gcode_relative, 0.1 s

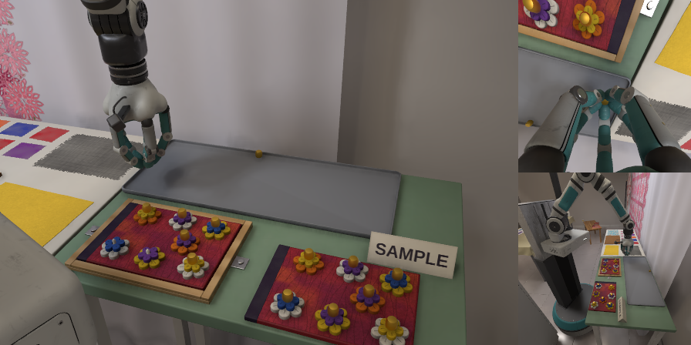R 481 277 69, 1 0 -100, 27 96 0, 9, tips 0 -12 146, 12 -4 147, 8 10 146, -8 10 147, -12 -4 146. Base. Camera 65 -366 491, 63 56 -53, 65 -76 -3

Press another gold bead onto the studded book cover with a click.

G91 G1 X-18.4 Y-13.4 Z1.7 A0.0 B0.0 C0.0 S0.0
